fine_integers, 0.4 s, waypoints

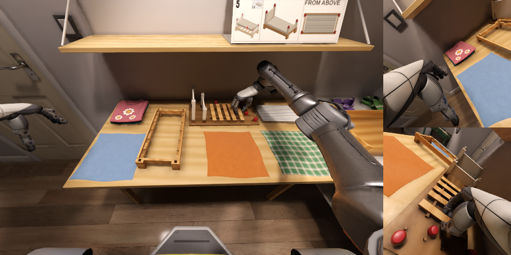R 755 -289 811, 0 0 -100, -1 100 0, 17, tips 16 33 134, 25 67 135, 7 66 135, -11 65 132. L 432 496 960, 0 0 -100, -100 0 0, 104, tips 9 10 133, 25 -112 135, 6 -113 135, -11 -113 131. Base. Head 0 45. Camera 136 1 1287, 70 0 -71, 0 -100 0
75482,-28877,81068,198,-31407,53,1726,1572,3306,13368,2518,6667,13510,681,6637,13468,-1114,6515,13156,43161,49560,95996,22198,-22195,-4,10370,877,990,13310,2490,-11246,13485,644,-11257,13531,-1138,-11326,13128,0,0,0,14,7856

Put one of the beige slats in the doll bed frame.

75261,-28877,82188,169,-31429,-70,232,1673,4910,12963,2401,5772,13216,649,6254,13388,-1111,6313,13049,43152,49580,95990,22206,-22204,-3,10370,877,990,13309,2490,-11246,13485,644,-11257,13531,-1138,-11326,13128,-1,3,4,82,7848
